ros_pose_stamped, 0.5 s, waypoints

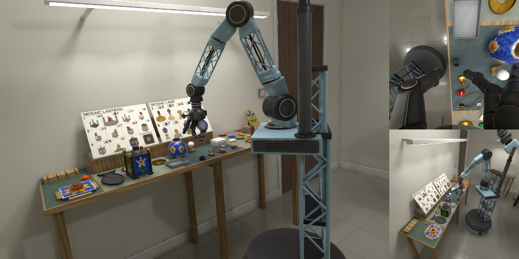R 525 15 154, 3 1 -100, 78 -63 2, 44, tips 0 -35 176, 30 125 157, 0 32 178, -30 125 157. Base. Camera -53 1395 502, 39 -90 -20, -92 -38 -9
pose: {position: {x: 0.5252, y: 0.0146, z: 0.1536}, orientation: {x: 0.901, y: 0.433, z: 0.018, w: 0.001}}
gripper: {position: 0.0436}
thumb: {thumb_x: 0.0000, thumb_y: -0.0347, thumb_z: 0.1755}
index: {index_x: 0.0303, index_y: 0.1248, index_z: 0.1568}
middle: {middle_x: 0.0000, middle_y: 0.0322, middle_z: 0.1777}
ring: {ring_x: -0.0303, ring_y: 0.1249, ring_z: 0.1567}
base: {forward: 0.0000, left: 0.0000, turn_left: 0.000}

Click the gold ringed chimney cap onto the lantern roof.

pose: {position: {x: 0.5068, y: -0.0490, z: 0.1201}, orientation: {x: 0.707, y: 0.707, z: 0.015, w: 0.004}}
gripper: {position: 0.0438}
thumb: {thumb_x: 0.0000, thumb_y: -0.0348, thumb_z: 0.1755}
index: {index_x: 0.0303, index_y: 0.1241, index_z: 0.1576}
middle: {middle_x: 0.0000, middle_y: 0.0315, middle_z: 0.1776}
ring: {ring_x: -0.0303, ring_y: 0.1255, ring_z: 0.1568}
